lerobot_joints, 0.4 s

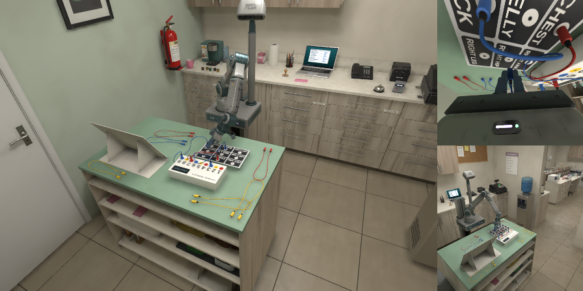R joints -51 40 -28 110 -32 41 120, 537 117 75, 26 -56 -79, 91 42 0, 12. Torso joints 570. Base. Camera 1626 830 996, -70 -41 -58, -47 88 -6
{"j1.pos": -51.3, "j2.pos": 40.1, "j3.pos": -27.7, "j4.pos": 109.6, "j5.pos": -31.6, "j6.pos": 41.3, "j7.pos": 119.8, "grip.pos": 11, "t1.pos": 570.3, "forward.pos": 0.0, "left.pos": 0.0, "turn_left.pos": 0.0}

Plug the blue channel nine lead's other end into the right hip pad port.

{"j1.pos": -51.3, "j2.pos": 40.3, "j3.pos": -27.8, "j4.pos": 109.8, "j5.pos": -31.6, "j6.pos": 40.8, "j7.pos": 120.0, "grip.pos": 0, "t1.pos": 570.3, "forward.pos": 0.0, "left.pos": 0.0, "turn_left.pos": 0.0}
